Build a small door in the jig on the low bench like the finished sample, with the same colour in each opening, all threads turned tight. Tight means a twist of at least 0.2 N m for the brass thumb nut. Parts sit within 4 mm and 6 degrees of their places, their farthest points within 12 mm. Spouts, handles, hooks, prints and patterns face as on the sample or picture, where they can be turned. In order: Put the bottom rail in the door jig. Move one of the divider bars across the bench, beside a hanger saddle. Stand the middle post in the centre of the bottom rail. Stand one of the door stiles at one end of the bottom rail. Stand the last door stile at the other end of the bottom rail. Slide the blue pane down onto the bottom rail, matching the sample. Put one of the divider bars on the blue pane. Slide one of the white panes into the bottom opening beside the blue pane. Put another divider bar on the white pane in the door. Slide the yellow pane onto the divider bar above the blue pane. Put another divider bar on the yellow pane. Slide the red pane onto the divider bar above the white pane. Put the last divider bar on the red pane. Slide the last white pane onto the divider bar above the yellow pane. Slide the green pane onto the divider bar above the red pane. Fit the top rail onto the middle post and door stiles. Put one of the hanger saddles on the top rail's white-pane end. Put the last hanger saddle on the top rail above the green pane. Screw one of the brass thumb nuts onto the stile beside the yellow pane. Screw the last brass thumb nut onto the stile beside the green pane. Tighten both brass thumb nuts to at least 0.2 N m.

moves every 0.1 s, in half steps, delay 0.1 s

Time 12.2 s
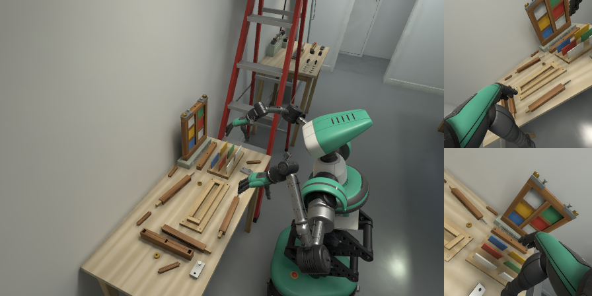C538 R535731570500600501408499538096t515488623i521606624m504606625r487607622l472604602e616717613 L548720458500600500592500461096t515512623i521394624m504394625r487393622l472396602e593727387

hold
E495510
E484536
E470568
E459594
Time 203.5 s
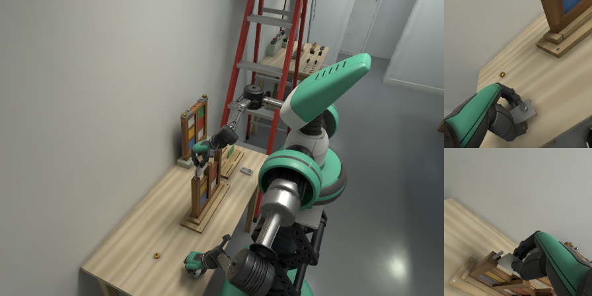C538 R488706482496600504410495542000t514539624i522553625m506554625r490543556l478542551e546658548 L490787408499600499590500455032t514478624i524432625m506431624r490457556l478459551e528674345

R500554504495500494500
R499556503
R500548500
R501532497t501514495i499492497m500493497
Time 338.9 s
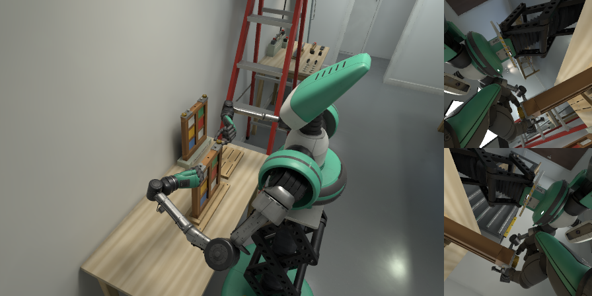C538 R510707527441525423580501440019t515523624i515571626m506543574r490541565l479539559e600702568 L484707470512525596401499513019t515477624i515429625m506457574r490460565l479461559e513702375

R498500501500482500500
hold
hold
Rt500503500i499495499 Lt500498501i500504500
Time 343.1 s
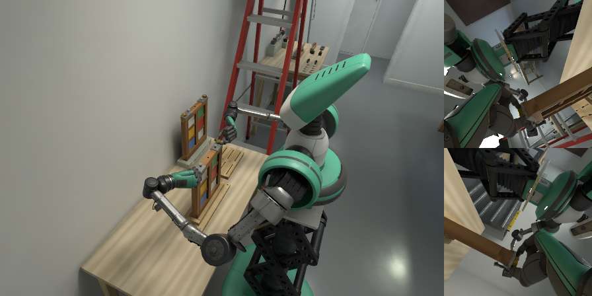C538 R510707527431525432570501429011t515527624i516562624m507545562r490543556l478542551e606701569 L483708470523525594403499524009t515469624i515436625m507455563r490457556l478458550e510702380

Rt500499500i500502500 Lt500500499i500498500
Rt500498500i500501500 Lt500501500i500498500
Rt501494500i500505500m500499503r500499502l500499501 Lt500507500i500495500m500501503r500501502l500501501
Rt501496500i500507500m500499506r500500504l500498504 Lt500508501i500494500m500501507r500501506l500501503
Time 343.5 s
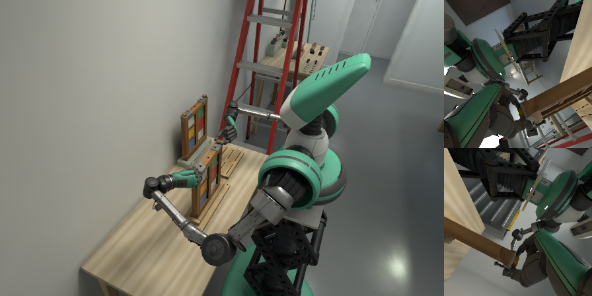C538 R510707527431525433570501428015t514526624i515566625m507545562r490543556l478542551e606701569 L483708470523525594403499524012t515471624i515432625m506455563r490458556l478458550e510702380

Ri499507500r500499504l500499503 Li500496500m500502507l501502506
R500500500t500501500i500502501m500500506r500497504l501499505 Lt500502501i500501500m500501507l500500504
R500496500i500499500m499500506r500497504l501499504 L502494499m500500505r500500502l500501502
R500480500r500499504l501499504 L502480499t500499500m500500502r500500502l500500502e495490494
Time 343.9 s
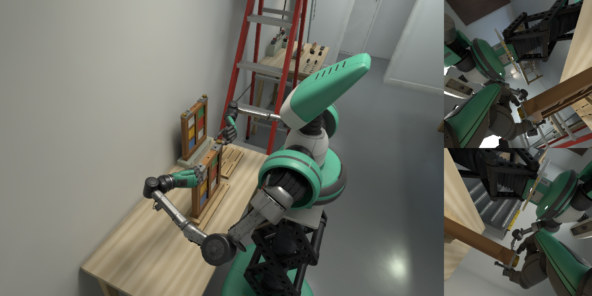C538 R510707527431525433570501428021t515522624i515572625m507544570r490541561l478540556e606701569 L483707470523525594403499524020t515478625i515428625m507457571r490459562l478460556e510702380

R502462504t500495500i500504500r500501503 L498464496t500504500i500496500m500499502e491484491
R508450516t500491500i500508500m500500502r500500502l500500502 L492450484t500508500i500491500r500500502l500500503
R513444527r500500502 L489444472t500508500i500492500r500500502
R519440535 L485440463
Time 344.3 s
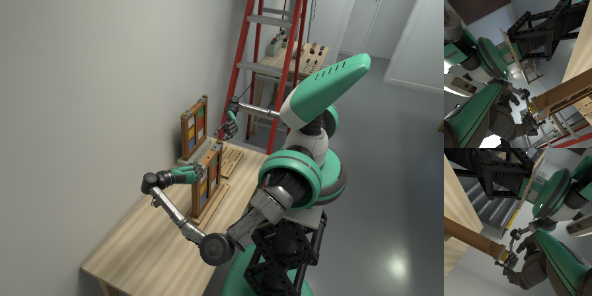C538 R511697530431525433570501428030t515516624i515578625m506544574r490540565l479539560e606698571 L482697467523525594403499523029t515484625i515422626m507456574r490459565l478461558e508698377

R520444537e502492504 L484446461500500500500r500500502l501500501
R515458531 L487458468
R509472520498500501500 L491470480
R502486510 L496486491
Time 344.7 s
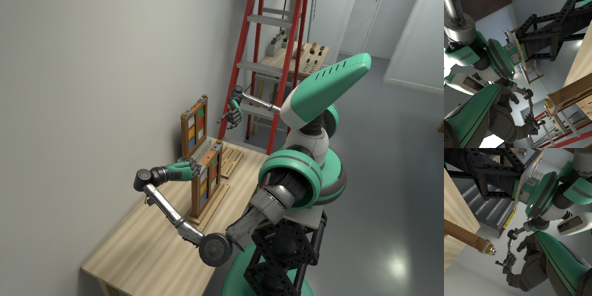C538 R514688537430525433570501428032t515514624i515579625m506544574r490540566l479539560e606697572 L480688460522525594403499523032t515486625i515421625m507456574r490459566l479461559e507695375

L498496496
R500500500 L500500500
hold
hold
hold
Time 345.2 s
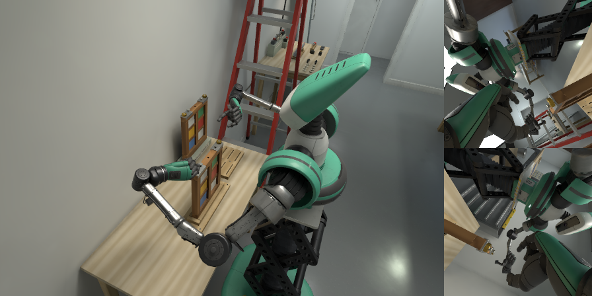C538 R515687537430525433570501428032t515514624i515579625m506544574r490540566l479539560e607696572 L479687460522525594403499523032t515486625i515421625m507456574r490459566l479461559e507694375

R501500497
hold
hold
hold
hold
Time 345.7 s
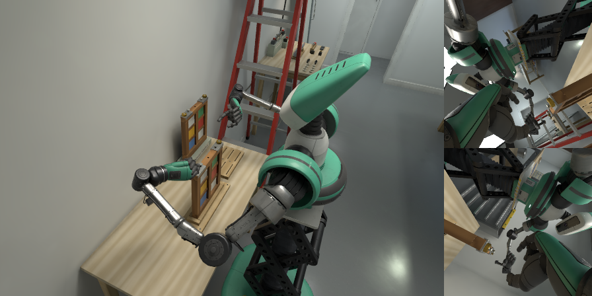C538 R515687537430525433570501428032t515514624i515579625m506544574r490540566l479539560e607696572 L479687460522525594403499523032t515486625i515421625m507456574r490459566l479461559e507694375

hold
hold
hold
hold
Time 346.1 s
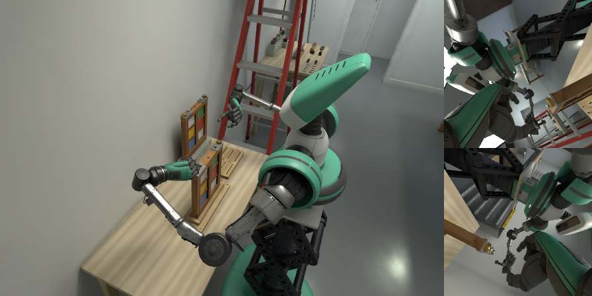C538 R515687537430525433570501428032t515514624i515579625m506544574r490540566l479539560e607696572 L479687460522525594403499523032t515486625i515421625m507456574r490459566l479461559e507694375

done
